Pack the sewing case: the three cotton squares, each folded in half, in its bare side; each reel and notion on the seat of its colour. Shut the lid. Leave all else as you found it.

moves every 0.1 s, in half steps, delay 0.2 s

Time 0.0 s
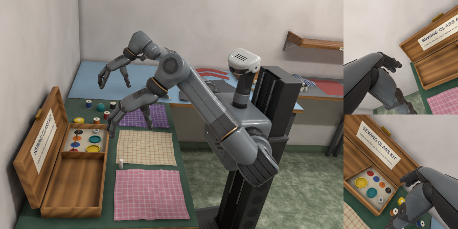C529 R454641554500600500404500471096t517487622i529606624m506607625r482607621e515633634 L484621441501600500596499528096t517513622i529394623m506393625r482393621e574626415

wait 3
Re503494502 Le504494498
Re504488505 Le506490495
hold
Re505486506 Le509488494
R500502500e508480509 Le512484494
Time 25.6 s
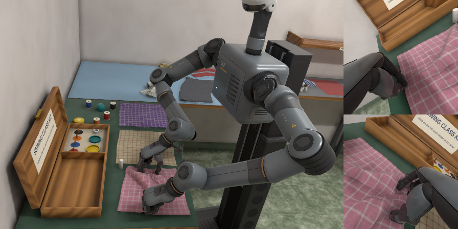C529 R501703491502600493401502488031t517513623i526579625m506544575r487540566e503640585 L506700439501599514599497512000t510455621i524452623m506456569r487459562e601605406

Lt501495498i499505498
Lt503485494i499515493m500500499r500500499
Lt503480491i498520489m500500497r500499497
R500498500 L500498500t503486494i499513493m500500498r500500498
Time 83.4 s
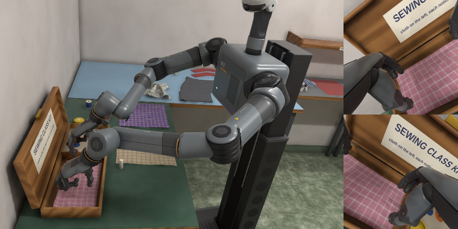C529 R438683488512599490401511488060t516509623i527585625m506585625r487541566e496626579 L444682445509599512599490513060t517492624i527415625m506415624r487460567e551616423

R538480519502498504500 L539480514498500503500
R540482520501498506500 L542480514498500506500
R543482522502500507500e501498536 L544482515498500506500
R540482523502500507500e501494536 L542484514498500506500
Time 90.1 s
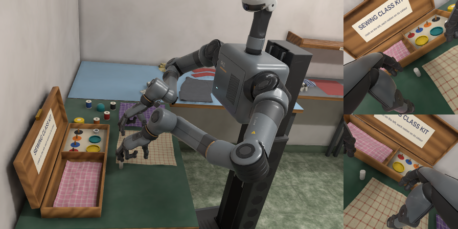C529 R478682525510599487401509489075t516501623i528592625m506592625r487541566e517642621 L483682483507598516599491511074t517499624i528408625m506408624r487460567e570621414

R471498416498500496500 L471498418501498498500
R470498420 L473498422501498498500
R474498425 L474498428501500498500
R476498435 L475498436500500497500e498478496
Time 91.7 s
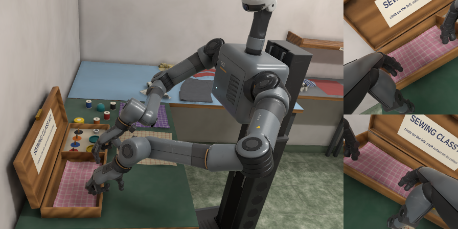C529 R461690486514598486401512489075t516501623i528592625m506592625r487541566e506644584 L466690447511598517598487512074t517499624i528408625m506408624r487460567e569618413

R499524502 L500526500
R500524500 L500524500
R500520500 L500520500
R499514502 L500514500
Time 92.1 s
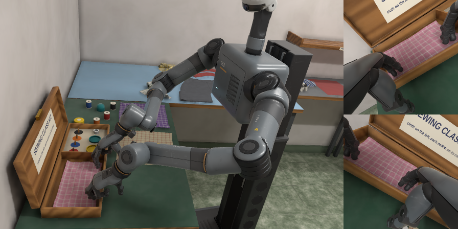C529 R461696486514598486401512489075t516501623i528592625m506592625r487541566e507645584 L466696447510598517598487512074t517499624i528408625m506408624r487460567e568621414

R500510500 L500510500
hold
hold
hold
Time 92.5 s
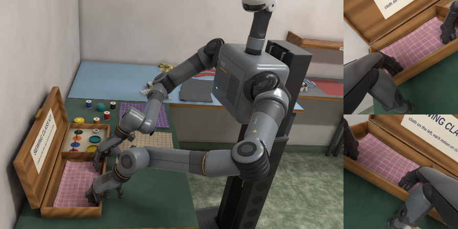C529 R461698486514598486401512489075t516501623i528592625m506592625r487541566e507646583 L466698447510598517598488512074t517499624i528408625m506408624r487460567e568622415

R502502501 L502502501
R503506502 L503506502
R503506502 L503508502
R502504501 L502506501
L502506501
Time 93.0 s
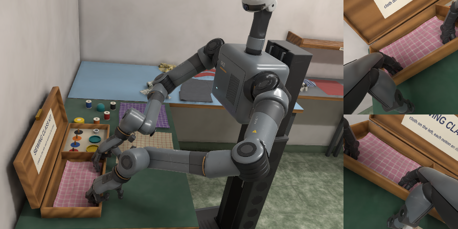C529 R461699487514598486401512489075t516501623i528592625m506592625r487541566e508646583 L466699447510598517599488512074t517499624i528408625m506408624r487460567e568622415

Rr500499501
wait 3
L503504500
R498502499 L500504500
R496502499r500500499 L497504500
R491502498 L493504500
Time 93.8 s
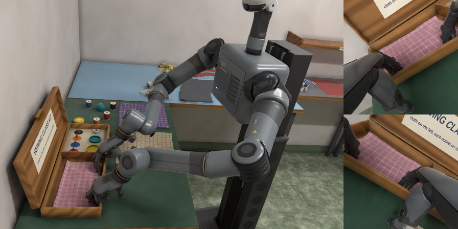C529 R461699487513598486401512489075t516501623i528592625m506592625r487540567e508646583 L466699447510598516599488512074t517499624i528408625m506408624r487460567e568623415

R488502499 L491504498
R490500500r500501500 L491504498r500499501
R490500500 L491502498
R488502499 L491502498m500497501
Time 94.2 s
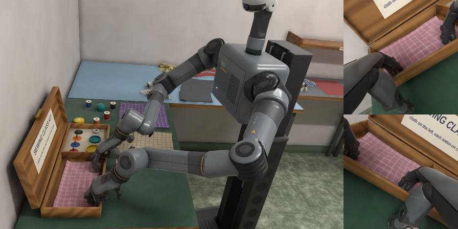C529 R460699486514598486401512489075t516501623i528592625m506592625r487540566e507646583 L464700447510598517599488512074t517499624i528408625m506410624r487460567e567623416

R490502497 L488502499
R491502498m500502500 L488502499r500501499
R491502498 L491504498m500496500
R490502500 L491504498
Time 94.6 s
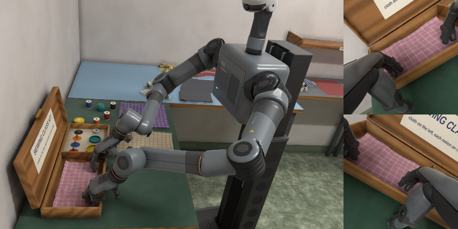C529 R458699486514598486401512489074t516501623i528592625m506591625r487541567e507645582 L462699447510598517599488512074t517499624i528408625m506409625r487459567e565623417

R488502499m500502500 L490504497
R491502498m500502500 L491502498
Lm500496501
Rm500502500
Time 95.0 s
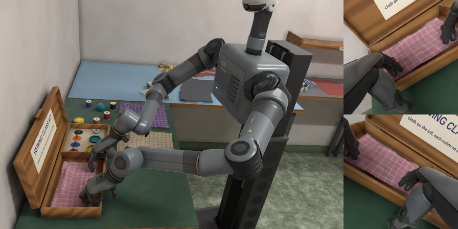C529 R456699486513598486401512489075t516501623i528592625m506592624r487541567e507645581 L461699447510598517599488512074t517499624i528408625m506408624r487460566e564623418

hold
L500504500m500497500
R497502500 L498504499
R493502500 L496504499m500498500
R490502500 L491502498
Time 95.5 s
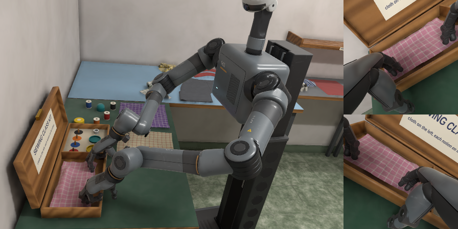C529 R456699486513598486401512489075t516501623i528592625m506593624r487541567e507645581 L460699447510598517599488512075t517499624i528408625m506407625r487460566e564623418

R491502498 L491502498
R491502498 L491504498
R491502498 L491502498
R491502498 L491502498
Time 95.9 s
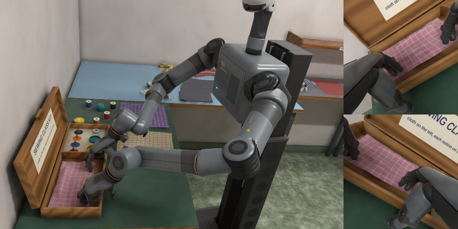C529 R454699486513598486401512489075t516501623i528592625m506593624r487541567e506644580 L459699447510598517599488512075t517499624i528408625m506407625r487460566e562624418

R491502498m500502501 L490502497
R491502498 L491504498
R490502500m500502501 L490504500
R491502498 L493502500m500498500
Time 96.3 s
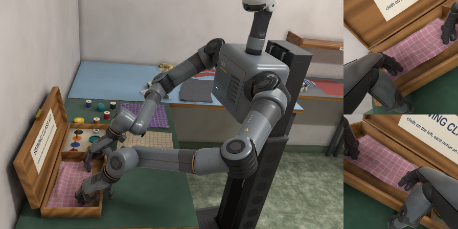C529 R452699485513598486401512489075t516501623i528592625m506592625r487541567e506644579 L457699446510598517599488512075t517499624i528408625m506407625r487460566e561624419

hold
hold
Lm500498500
Rm500502500
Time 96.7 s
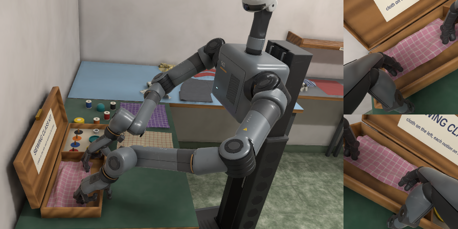C529 R451699485513598486401512489075t516501623i528592625m506593625r487541567e506643579 L456699446510598517599488512075t517499624i528408625m506407624r487460566e560624420

R499500502 L498500499m500499500
R499494502 L498494499
R502492501 L503492500
R507494500m500499499 L510492503m500501500
R510496500 L516496502
R512498501m500499500 L518498503
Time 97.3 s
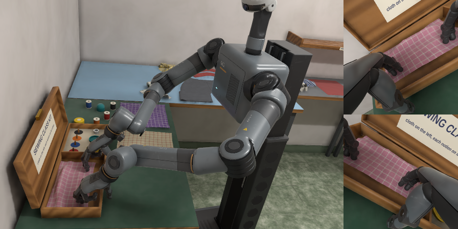C529 R452698486514598486401512489076t516501623i528592625m506594625r487541567e506643580 L457698446510598517598488512075t517499624i528408625m506406624r487460566e561623419

R507502500 L513504502
R503508500 L504508501
R501508498 L500508500
hold
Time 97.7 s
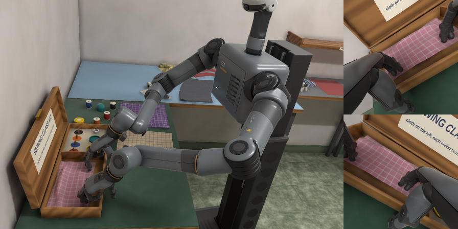C529 R453699486514598486401512489075t516501623i528592625m506593625r487541567e506644580 L460699447510598517599488512075t517499624i528408625m506407624r487460566e563623418

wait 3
R500502500 L500502500
hold
L500504500
Rm500499500
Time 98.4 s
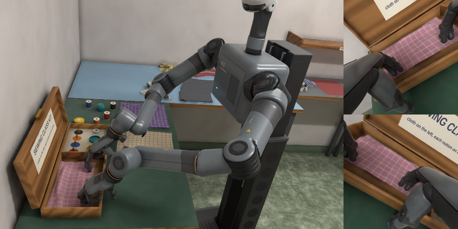C529 R453699486513598486401512489075t516501623i528592625m506593625r487541567e506644580 L460699447510598517599488512075t517499624i528408625m506408624r487460566e563624418

R500502500
L498504499
R496502499 L496502499
R493502500 L493502500m500499501
R491502498 L490502500m500498501
R491502498m500501500 L488502499
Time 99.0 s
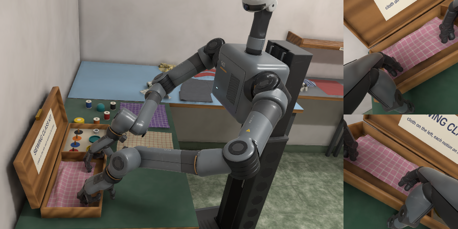C529 R453699485513598486401512489074t516501623i528592625m506591624r487541567e506644579 L459699446510598517599488512074t517499624i528408625m506409624r487460566e562624419

R491502498 L488504499m500497501
R492500501m500502500 L488504499
R492500501 L490502500m500496500
R491502498m500502500 L491502498m500495500
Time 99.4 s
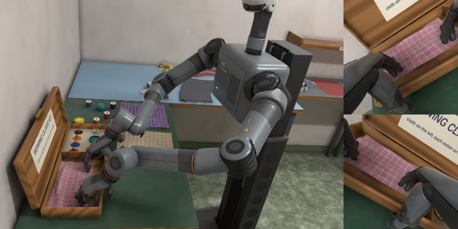C529 R451699485514598486401512489074t516501623i528592625m506591624r487541567e506644579 L456699446510598517599488512073t517499624i528408625m506410625r487460566e560624420

R491502498 L491504498
R493502500 L490504500m500496500
R493502500 L488502499
R494502498 L491502498
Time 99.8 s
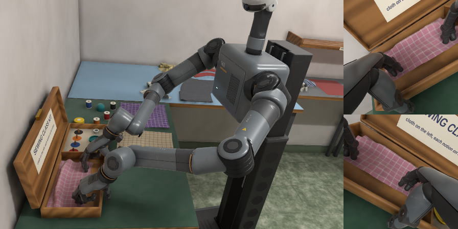C529 R450699485513598486401512489075t516501623i528592625m506592624r487541567e506643578 L455699446510598517599488512074t517499624i528408625m506408625r487460566e559624421

hold
hold
Rm500502501
hold
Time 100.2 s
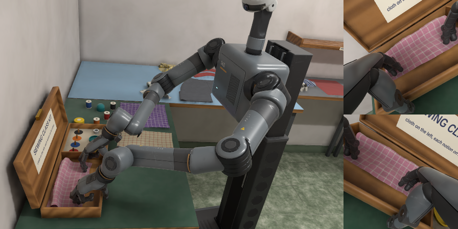C529 R449699485513598486401512489075t516501623i528592625m506592625r487541567e506643577 L454699446510598517599488512075t517499624i528408625m506406625r487460566e558624421

R498500499 L499500502
R498494499 L499494502m500499500
R498492499t501496500i500504500m500506500 L497492500t500506500i501494500m500493500
R497494500t501491500i501510500m500510499 L498494499t500511499i501490500m500490500
Rt500488499i501512499m500512499 L500496500t500512499i501491500m500490500
Rm500508500 Li501493499
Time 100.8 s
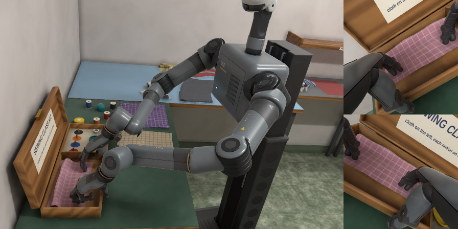C529 R449698485514598486401512489080t517498623i528594625m506596625r487541567e505643577 L453698446510598517598488512083t517502624i528404625m506402625r487460566e558624421

R497498500t500496499i500504499
L498500499
R497500500
R498500499
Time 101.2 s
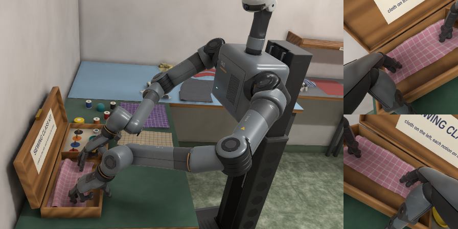C529 R448698485514598486401512489096t517488622i529605624m506606625r487541567e505642577 L453698446510598517598488512096t517511622i529395624m506394625r487460566e558624421

R498500499 L499500502
hold
R498500499
hold
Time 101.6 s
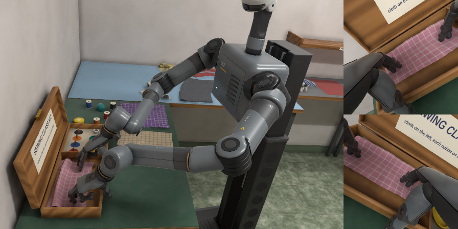C529 R448698485514598486401512489096t517488622i529606623m506606625r487541567e505642577 L453698446510598517599488512096t517512622i529395624m506394625r487460566e558624421

R500498500
hold
hold
hold
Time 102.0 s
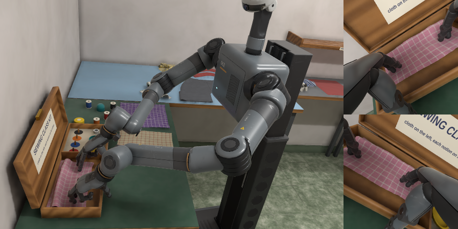C529 R448698485514598486401512489096t517488622i529606623m506606625r487541567e505642577 L453698446510598517598488512096t517512622i529395624m506394625r487460566e558624421

R500502500 L500502500
R500506500 L500506500
R500508500 L500508500
hold
R502504501 L502504501
hold
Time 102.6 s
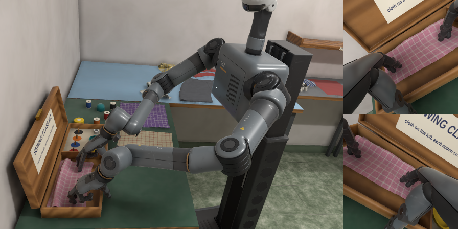C529 R447699485513598486401512489096t517488622i529606623m506606625r487541567e505642577 L453699446510598517599488512096t517512622i529395624m506394625r487460566e557624422

Rm500499500 L500504500
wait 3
L503504500
R504502501m500498500 L507504500m500499500
R510502503 L512504501
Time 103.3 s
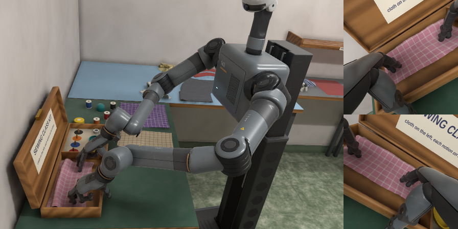C529 R448699485513598486401511488096t517488622i529606623m506607624r487541567e505643577 L453699446509598517599488512096t517512622i529395624m506394625r487460566e558625422

R513502502 L512504501
R512502501 L514504501
R512502501 L514502501m500503501
R512502501 L513504500m500504501
